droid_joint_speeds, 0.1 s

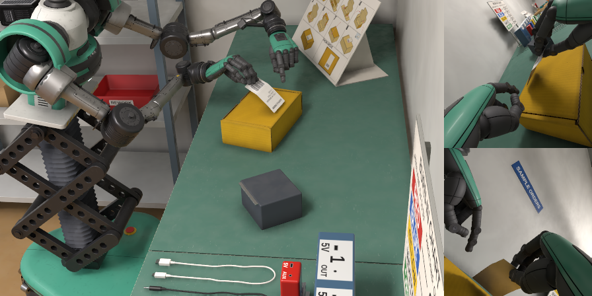R joints 58 3 -78 86 -54 -92 76, 594 56 153, 83 -34 -44, 46 0 89, 0, tips 16 41 124, 21 53 125, 4 51 124, -12 50 121, -28 50 109. L joints 60 14 -1 59 62 -88 -63, 663 180 107, 10 -28 -95, -40 86 -30, 0, tips 33 -78 94, 29 -110 121, 5 -40 64, -10 -38 59, -22 -37 55. Torso joints 202. Base. Camera 911 -1613 982, -21 82 -53, 98 20 -8

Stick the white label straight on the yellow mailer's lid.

[0.06, 0.00, -0.18, -0.05, 0.07, -0.11, 0.13, 1.00, 0.000, 0.000, 0.000, 0.000, 0.000, 0.000, 0.000, 0.000, 0.000, 0.000, 0.000, 0.000, 0.000, 0.000, 0.000, -0.06, -0.08, -0.04, 0.08, -0.04, 0.07, 0.06, 1.00, 0.000, 0.000, 0.000, 0.000, 0.000, 0.000, 0.000, 0.000, 0.000, 0.000, 0.000, 0.000, 0.000, 0.000, 0.000, -0.002, 0.000, 0.000, 0.00]
